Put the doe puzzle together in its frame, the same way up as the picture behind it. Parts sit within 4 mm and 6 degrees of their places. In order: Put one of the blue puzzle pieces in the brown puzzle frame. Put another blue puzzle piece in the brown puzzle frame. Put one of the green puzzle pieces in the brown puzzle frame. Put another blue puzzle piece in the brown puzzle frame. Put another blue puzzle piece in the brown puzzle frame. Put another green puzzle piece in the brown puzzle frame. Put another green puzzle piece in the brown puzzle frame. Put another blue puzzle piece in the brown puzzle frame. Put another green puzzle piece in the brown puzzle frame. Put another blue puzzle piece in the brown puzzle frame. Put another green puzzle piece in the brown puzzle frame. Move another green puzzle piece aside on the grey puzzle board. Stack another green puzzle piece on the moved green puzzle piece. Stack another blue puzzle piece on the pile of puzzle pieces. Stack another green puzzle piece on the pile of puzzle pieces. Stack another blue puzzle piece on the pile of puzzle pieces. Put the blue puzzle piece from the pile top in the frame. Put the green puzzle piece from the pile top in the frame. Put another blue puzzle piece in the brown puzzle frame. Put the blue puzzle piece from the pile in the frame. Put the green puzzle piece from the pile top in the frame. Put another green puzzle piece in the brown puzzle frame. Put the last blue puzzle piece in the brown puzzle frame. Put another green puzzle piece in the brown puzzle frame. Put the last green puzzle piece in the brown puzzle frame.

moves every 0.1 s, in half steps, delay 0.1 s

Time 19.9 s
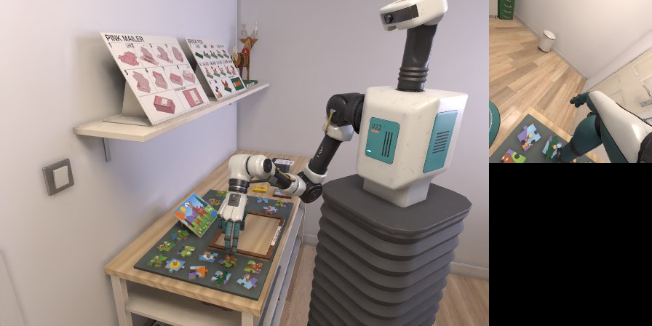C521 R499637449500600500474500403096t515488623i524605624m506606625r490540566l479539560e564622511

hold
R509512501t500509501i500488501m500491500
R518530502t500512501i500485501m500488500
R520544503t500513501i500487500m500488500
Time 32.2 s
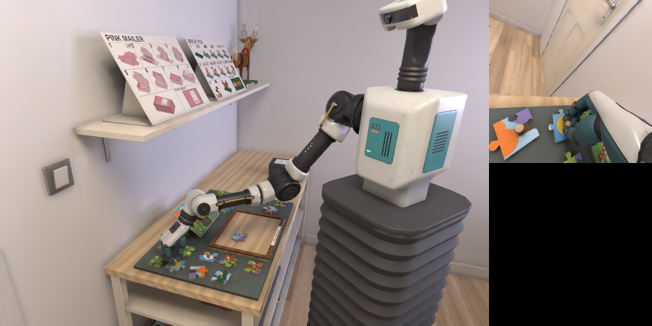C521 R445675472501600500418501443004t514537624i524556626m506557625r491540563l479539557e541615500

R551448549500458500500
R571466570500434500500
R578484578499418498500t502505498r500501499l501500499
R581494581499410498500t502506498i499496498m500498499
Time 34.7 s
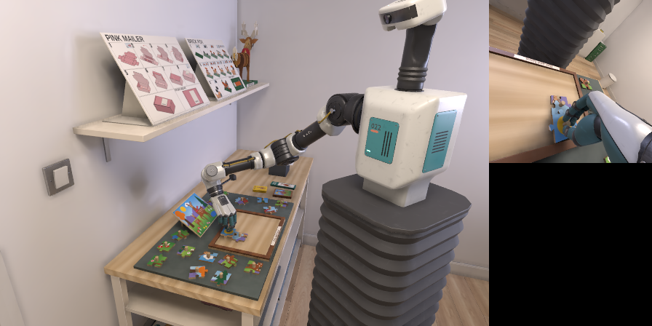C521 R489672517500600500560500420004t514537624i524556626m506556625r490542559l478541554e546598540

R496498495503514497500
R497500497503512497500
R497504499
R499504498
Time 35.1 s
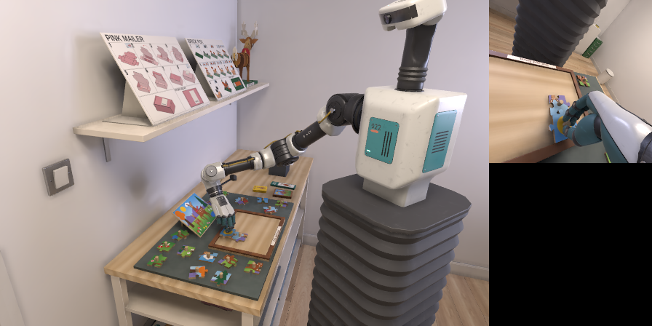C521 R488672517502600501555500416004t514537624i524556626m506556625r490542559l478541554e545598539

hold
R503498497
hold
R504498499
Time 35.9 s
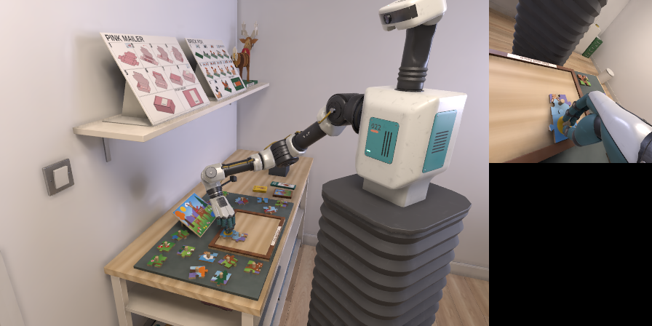C521 R488673517502600502555500416004t514537624i524556626m506556625r490542559l478541554e545599538

R499498496
R500500496
R503502497
R504502499
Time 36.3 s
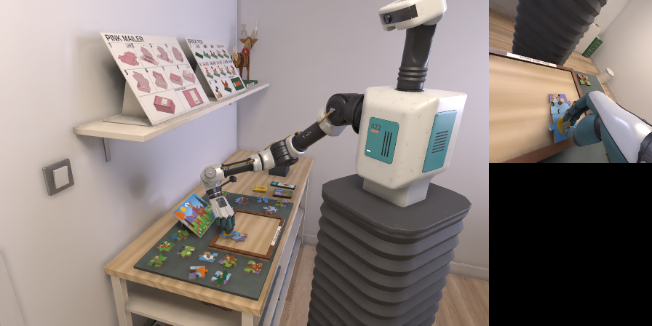C521 R488674517502600502555500416004t514537624i524556626m506556625r490542559l478541554e545599538

R504504499
hold
Ri499496499m500498499
hold
R501498497500502500500
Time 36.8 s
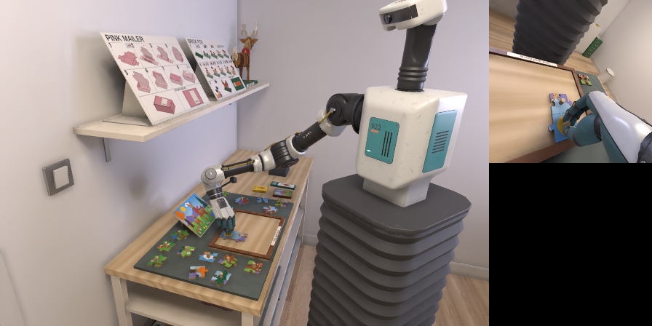C521 R488675517502600502555500416004t514537624i524556626m506556625r490542559l478541554e545599537

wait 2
Rt501504499i500497499
Rt500501500i500499500m500499500
Rt500499500i500501500m500501500
Rt500497500i500503500m500504500
Rt500495500i500505500m500506500
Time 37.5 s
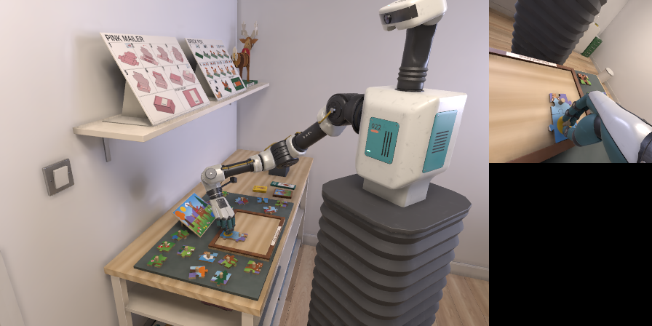C521 R488675517502600501554500416005t514536625i524556626m506556625r490542559l478541554e545599538

Rt501492499i499510499m500509500r500500502l500500502
Rt501495500i499507500m500505501
hold
R502492499i501500500r500500502l500500502
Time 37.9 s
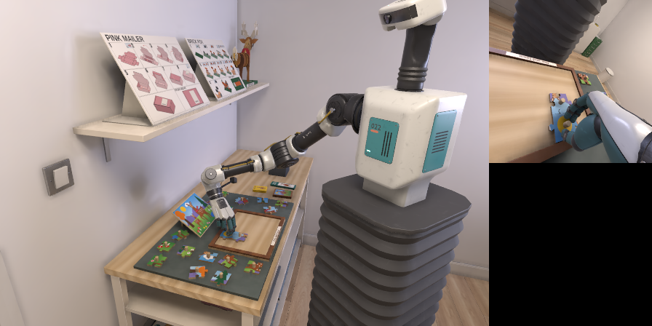C521 R488675517502600501554500416020t515529624i524565625m506565625r490541561l478540555e545599537

R501472504i500499500r500500502
R503454514r500500502
R501458549500504500500r500500502l500500501
R500474585500514500500
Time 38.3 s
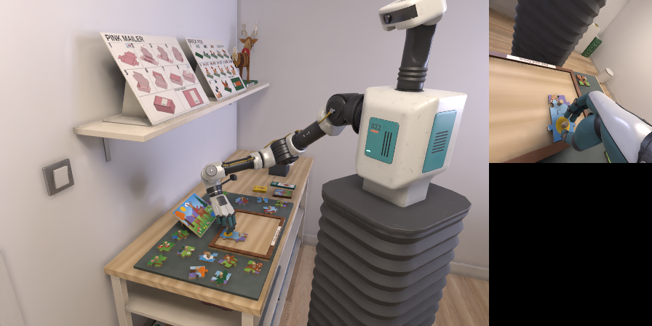C521 R488671518502600502554500416021t515529624i524565626m506565626r490541563l478540557e546596541

R492488610500530500500
R483494613500548500500r500499501l501500501
R475496610498568501500
R470496603499582503500r500499501l501499501
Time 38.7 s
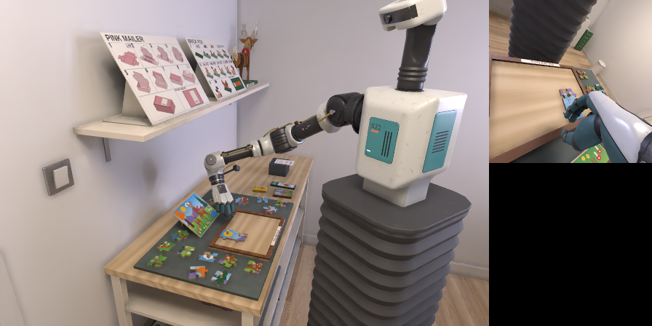C521 R486668537502600501537500407021t515529624i524565626m506565626r490541565l478540558e544587548

R469496593501590502500
R468496585503594501500r500500501
R472496573501594502500l500499501
R472496568503594503500
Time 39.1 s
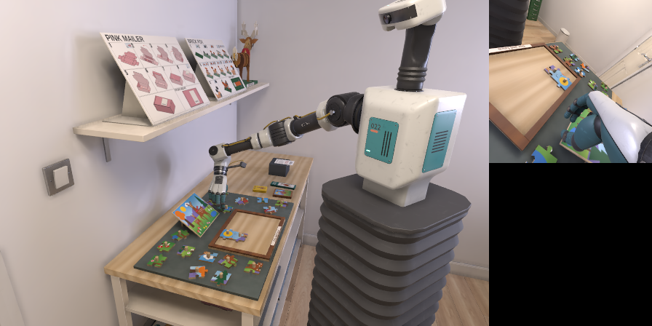C521 R480668556502600499479500402021t515529624i524565626m506565626r490540566l479539559e543581551

R476496560503594503500
R475496554503594501500
R480496548501592502500
R481496541501586502500
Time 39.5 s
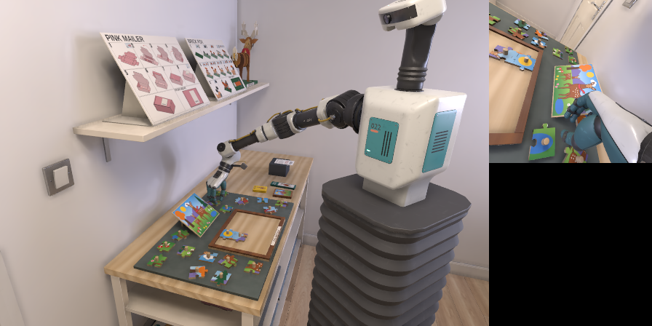C521 R474668570501600500424501435021t515529624i524565626m506565626r490540566l478539560e548573558

R487496533501572502500
R489496523503556501500
R494498517502542499500
R494496513500534500500
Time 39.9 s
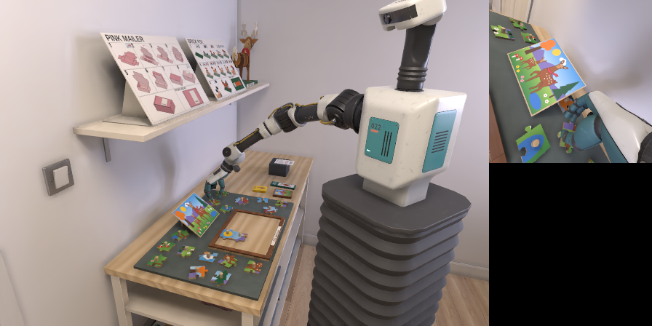C521 R470668579500600500402500480021t515529624i524565626m506565626r490540566l478539560e550567561

R497496510500532500500
R496496508501530502500
R497496510501532502500
R496494512501534502500
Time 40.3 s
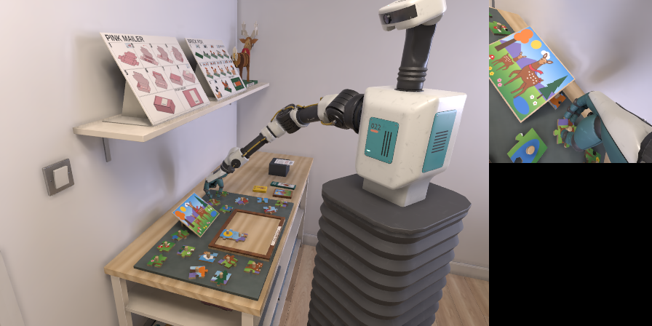C521 R469668581501600500400501499021t515529624i524565626m506565626r490540566l478539560e554569562

R494496517500534500500
R491500522501528502500
R494508519501518502500
R499518509502508499500
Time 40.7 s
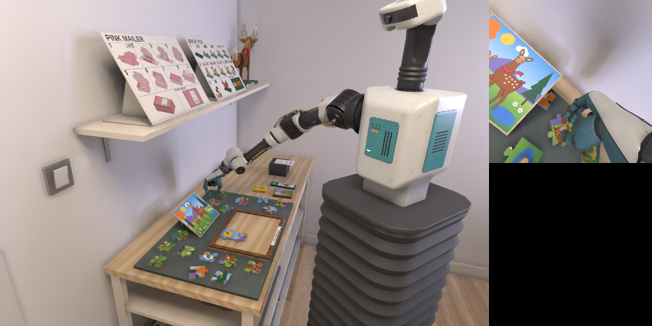C521 R468668585500600499402500521021t515529624i524565626m506565626r490540566l478539560e556576561

R500516500
hold
R503496497
hold
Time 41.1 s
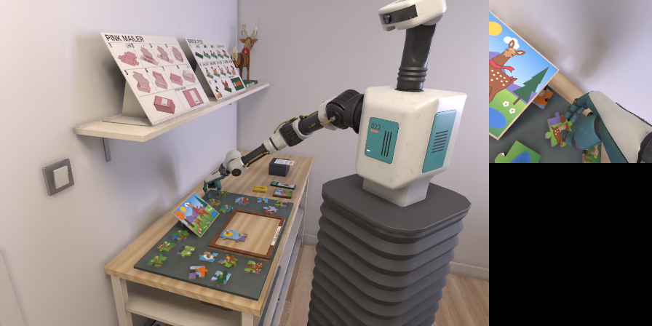C521 R467672588500600500404500527021t515529624i524565626m506565626r490540566l478539560e556582557

hold
hold
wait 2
R504494492
R503492490
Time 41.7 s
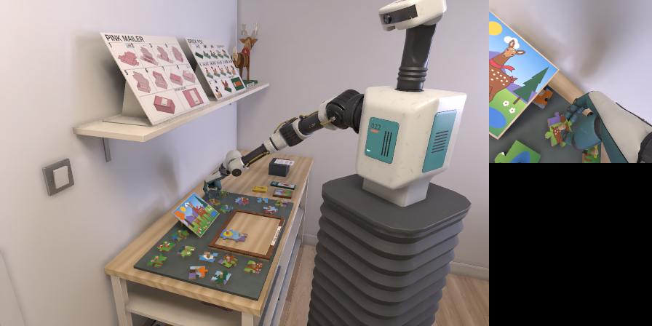C521 R467672588500600500404500526021t515529624i524565626m506565626r490540566l478539560e556582558

hold
hold
hold
R503506497t500505500i500494500m500494500
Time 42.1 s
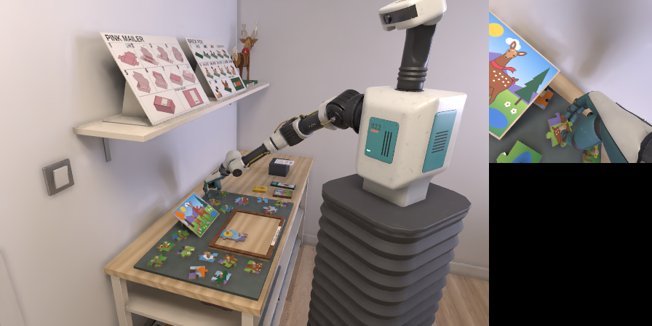C521 R467672587500600500404500526021t515529624i524565626m506565626r490540566l478539560e556581558

R502516495
R504520494t500505500i500493500m500494500
R502514495t500505500i500493500m500494500
R502506495t500504500i500494500m500494500
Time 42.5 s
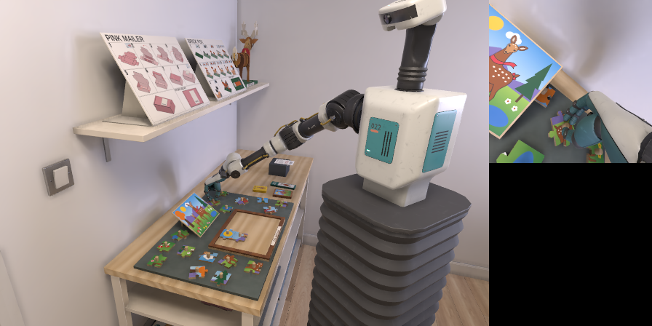C521 R467675587500600500404500526009t515534624i524558626m506558626r490540566l478539560e556585556

R502500495t500505500i500493500m500494500
Rt500504499i500498499m500498499r500500499l501500499
Rt500507497i499498498m500498498r500500497l501500497
hold
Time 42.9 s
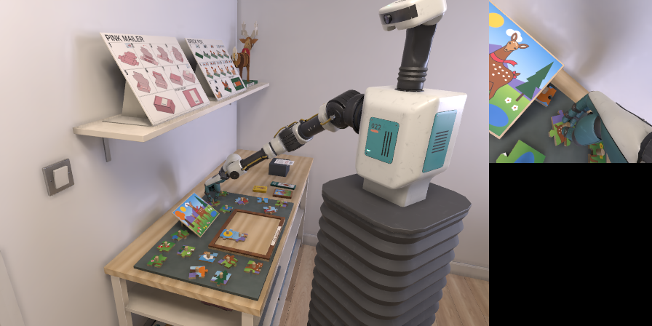C521 R467676587500600500404500526004t515535625i524554626m507555626r490540566l479539559e555587554

Rr500500497l501500497
R502496495t500505498r500500497l500500498
R502492495
R504472494t500505499r500501497l500501498
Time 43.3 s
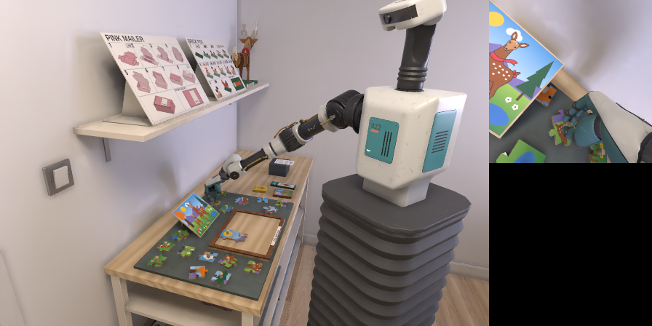C521 R467677587500600500404500526004t515536624i524555625m507556625r490540562l479539556e555587554

R505452492
R509444484501502502500
R514452475500506500500
R517466470500516500500
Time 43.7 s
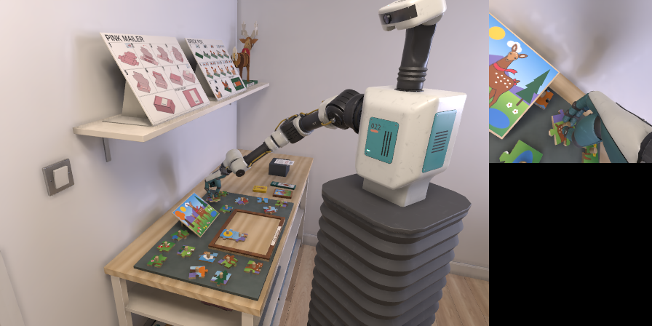C521 R468669586500600500404500527004t515536624i524555625m507556626r490541560l479540554e557579560

R516478468498526501500
R519488465498538501500
R521490458498546501500
R530490442500556500500
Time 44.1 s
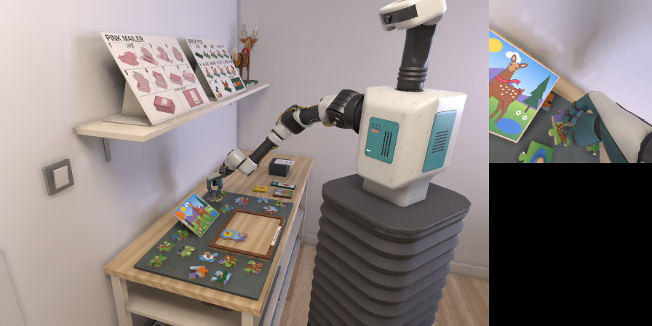C521 R471666580500600500411500545004t515536624i524555625m507556626r490541560l479540554e558570564

R536492425500564500500
R543492409500566500500
R549494398498560501500
R551494391500548500500
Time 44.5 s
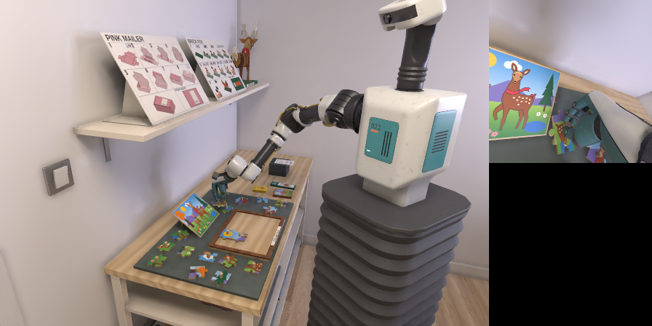C521 R478666566499600500437499578004t515536624i524555625m507556626r490541560l479540554e558569564

R552496389499536498500
R552496389499526498500
R552498389499516498500
R555498390500510500500
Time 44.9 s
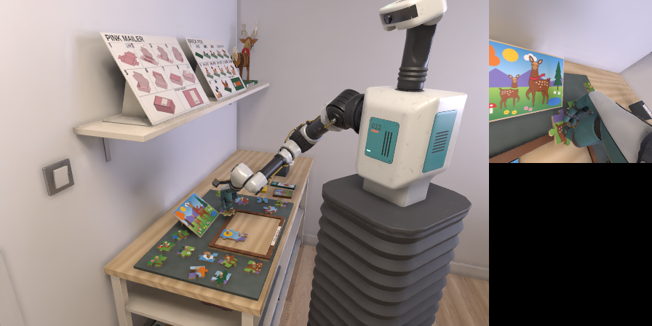C521 R488665544499600500456500590004t515536624i524555625m507556626r490541560l479540554e567588558

R558498393
R562500398
R568500402499502498500
R572502407
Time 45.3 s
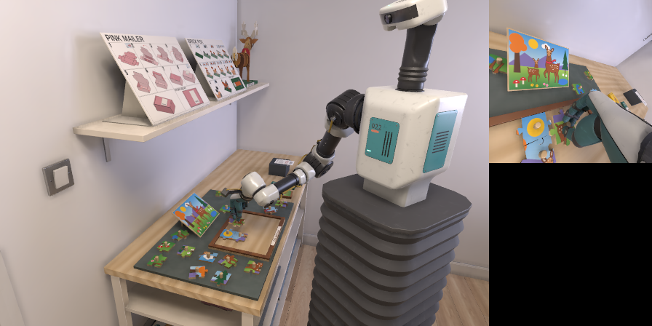C521 R500665523499600500459500591004t515536624i524555625m507556626r490541560l479540554e580609541

R572502413
R560512433
R537526461
R515534484
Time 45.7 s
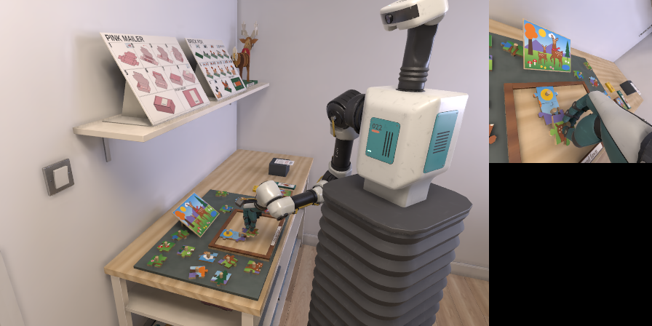C521 R513667508500600500460500592004t515536624i524555625m507556626r490541560l479540554e595621519

R502526495
R499512498
hold
hold
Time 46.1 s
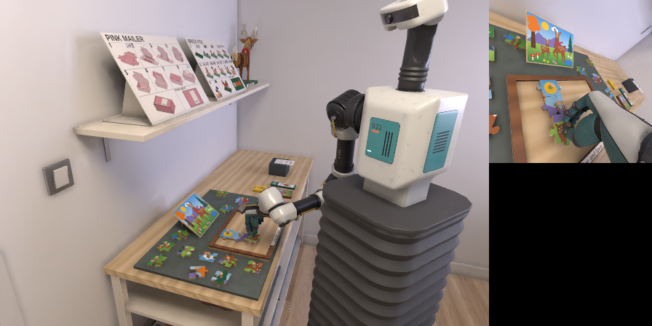C521 R513671507500600500460500592004t515536624i524555625m507556626r490541560l479540554e598622515

Rt501505499m499497498r500501499l500501499
hold
hold
hold
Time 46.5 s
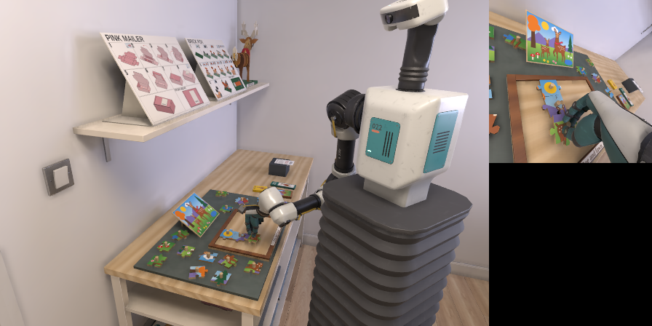C521 R514671507500600500460500592004t516536624i524555625m506555625r490542559l479541553e598622515

hold
Rt500504498i500498499
Ri500499500r500500501l500500501
R498500501t500504499
Rm500498499
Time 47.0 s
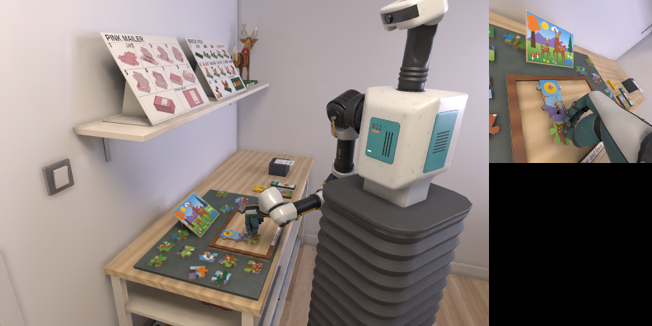C521 R514672507500600500460500592004t516536624i524555625m506555625r490542559l478541553e598622515

Ri499498499
hold
hold
R499498498500498500500
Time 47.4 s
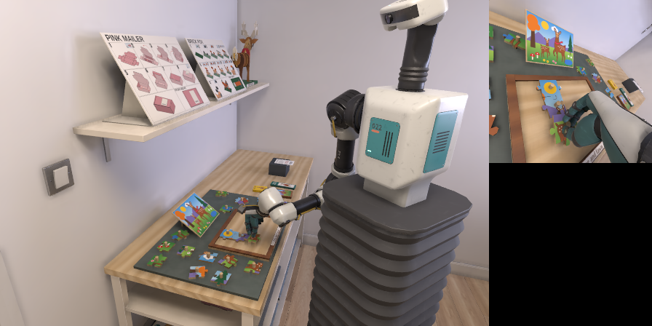C521 R513672508500600500460500592004t516536624i524555625m506556625r490542560l478541554e598622516

R499498498501490502500
R501498497499484503500
R503500497500480504500
R501500497500484504500
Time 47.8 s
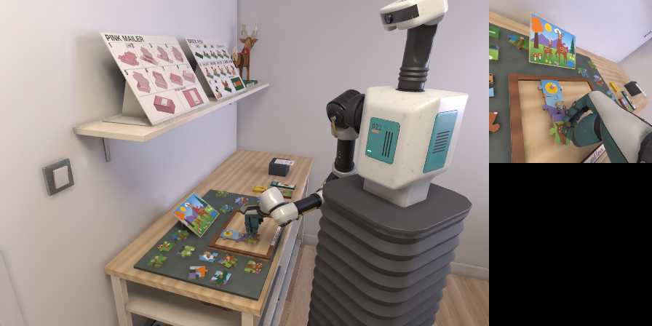C521 R513672508499600499455500589004t516536624i524555625m506556625r490542560l478541554e600621517

R501504497499490503500
R499504498
R499504498
Rt499504499
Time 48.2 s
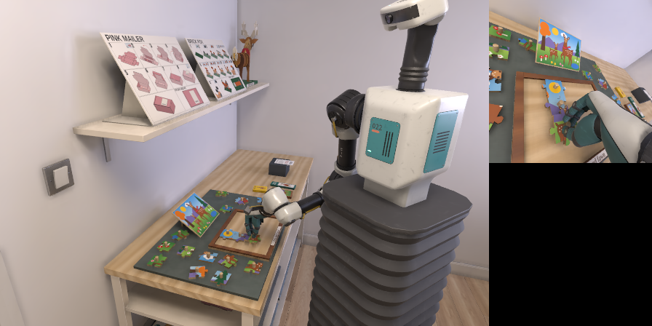C521 R514673508497600499448500585004t516536624i524555625m506556625r490542560l478541554e602620519

R499500496
R500500496
R501500497
R502498499t499505498
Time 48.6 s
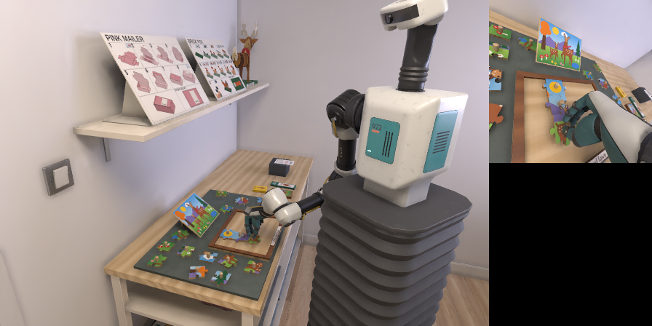C521 R514673508497600498448500585004t515536624i524555625m506556625r490542560l478541554e602620519

R501498502
R497498499
hold
R498498494
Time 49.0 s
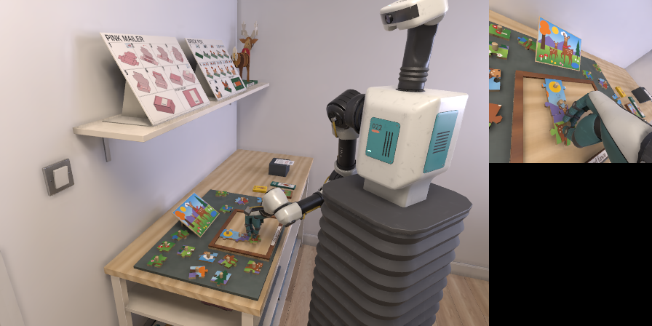C521 R514674508497600498448500585004t515536624i524555625m506556625r490542560l478541554e602620519

R500498496
R502498495i500497499r500500499
R499502498
R497504499
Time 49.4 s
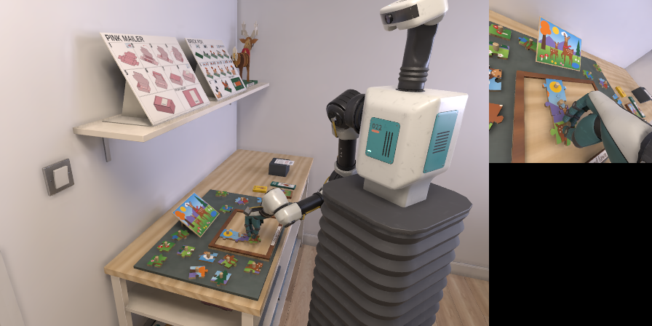C521 R514674508497600498448500585004t515536624i524555625m506556625r490542560l478541554e602620519

R497504499
R499502498
hold
R499500498
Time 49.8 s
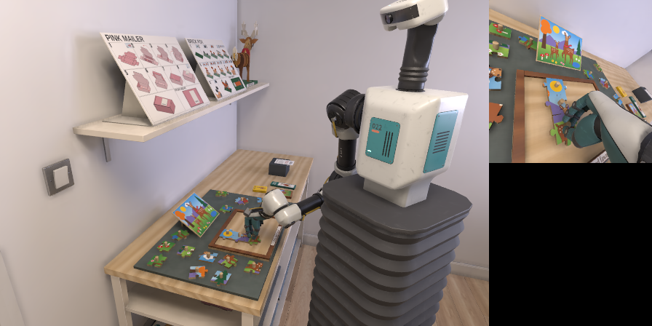C521 R513675508497600498448500585004t515536624i524555625m506556625r490542559l478541554e602620519

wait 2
Rt500503499i499499500m500499500
Rt500501500i500499500
Rt500499500i500502500m500502500
Rt500496500i500504500m500504500
Rt500493500i501510500m500508500r500500501
Rt500493500i500509500m500508500r500499503l500499502
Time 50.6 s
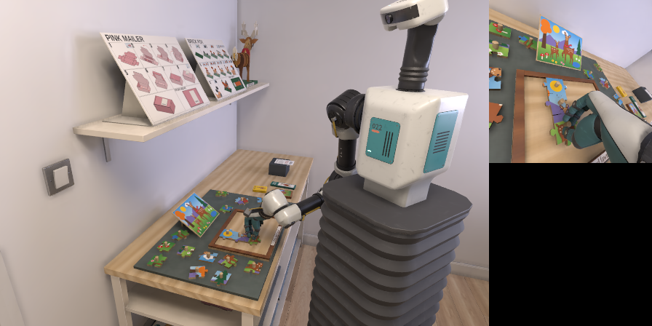C521 R513675508497600498448500585009t515534624i524557625m506559625r490542559l478541554e602620519

Rt500497500i500506500m500505500r500498503l501498503
Rt500499500r500498503l500499504
R499490498r500499503l501499503
R499470496l500500502
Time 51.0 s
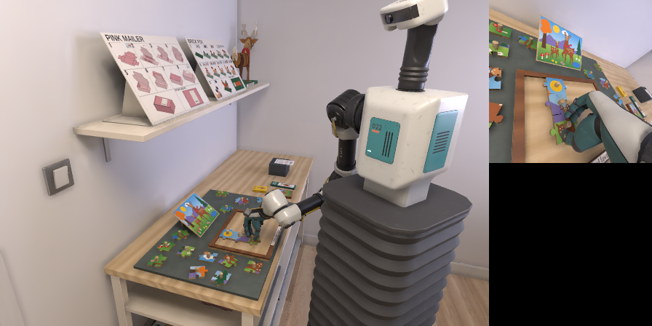C521 R513675508497600498448500585021t515529624i524565625m506565625r490540562l479539557e602620519

R492454484502490499500r500500502
R476460453502466499500l500500501
R462478427502442499500r500501501
R454490411500422500500
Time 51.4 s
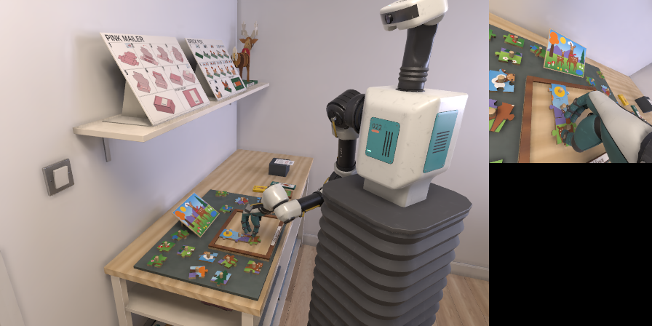C521 R511668503498600499436500577021t515529624i524565625m506565625r491540565l479539559e602621518

R453496409502412499500
R453498409502406499500
R454498411502406499500
R454498411500406500500
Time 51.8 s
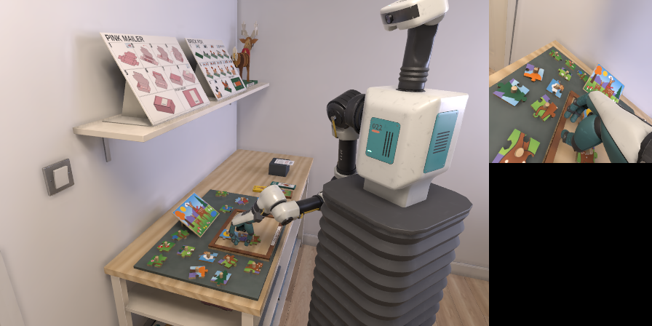C521 R502668485500600499404500528021t515529624i524565625m506565625r491540565l479539560e600623511

R451498409500406500500
R451498409500408500500
R454498411500412500500
R458498415500422500500
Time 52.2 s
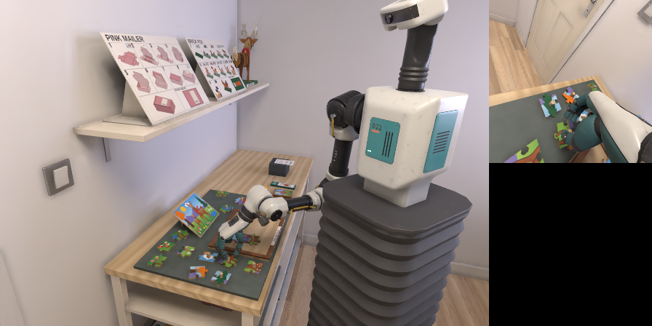C521 R492668468500600500406500466021t515529624i524565625m506565625r491540566l479539560e590625508

R465504430500440500500
R479516455498466501500
R492524478
R500518494
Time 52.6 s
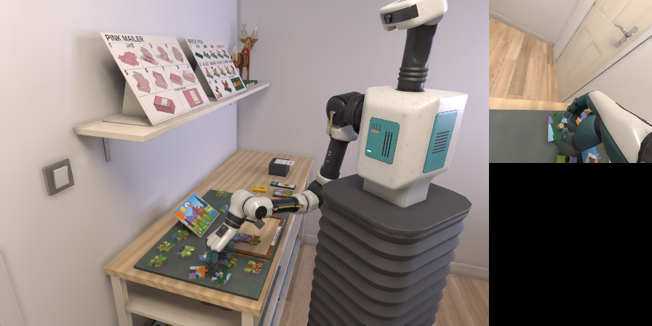C521 R486669457500600500423500437021t515529624i524565625m506565625r491540566l479539560e578626503

hold
hold
hold
hold
R500508500t500504500i500495500m501496500
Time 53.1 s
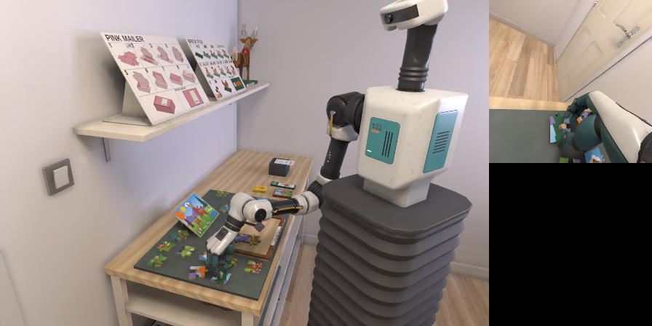C521 R486672456500600500423499436021t515529624i524565625m506565625r491540566l479539560e578627502

R502518499502500499500
R502522499t500504500i500495500m500496500
R501516497t500504500i499495500m500495500
R499510498i500495500
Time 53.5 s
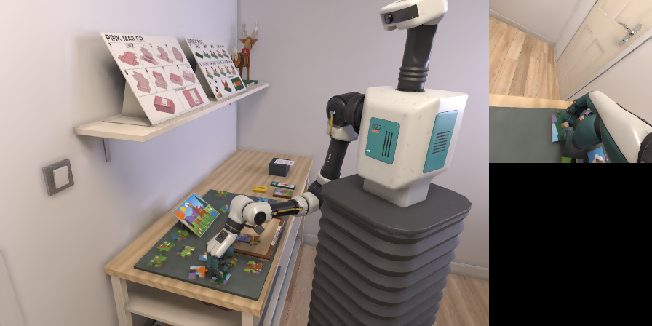C521 R486675456500600500423500436013t515532624i524560625m507561625r491540566l479539560e578627501

Rt500503500i500495500m500495500
Rt500504500i500494500m500495500
R502498499t500499500i500494500m500495500
Rt500503499i499498499m500499499
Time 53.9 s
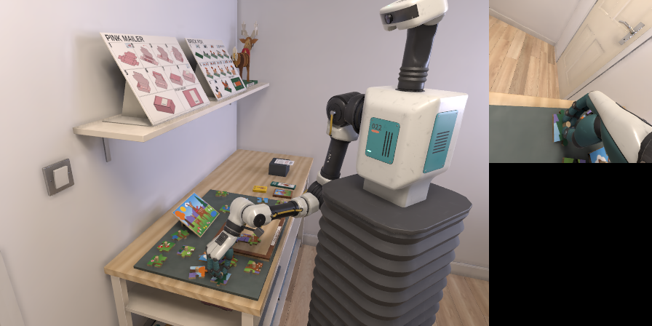C521 R486676456500600500423500436006t515535624i524555626m506556625r491540566l479539560e578627501

Rt501506498i499499498m500499498r499500498l500500498
Rr500500497l501500497
R501496497t501508498i499497499m500497499
R502478499r500500497l501501497
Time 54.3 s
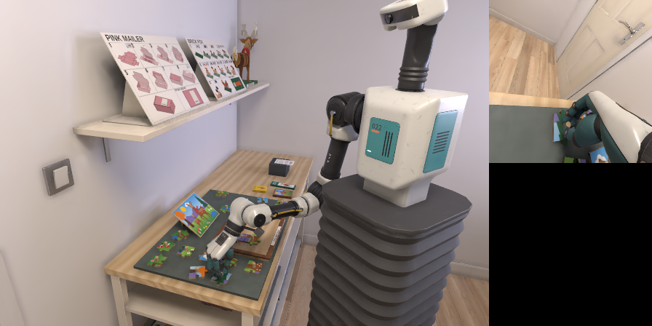C521 R486677456500600500423500436005t515536624i524555625m507556625r490540564l479539558e578627501

R501460504500498500500t500506499i499495499m499496499r500500497
R503446520500484500500l500500498
R507444536500464500500r500501498l500501498
R511458545500442500500
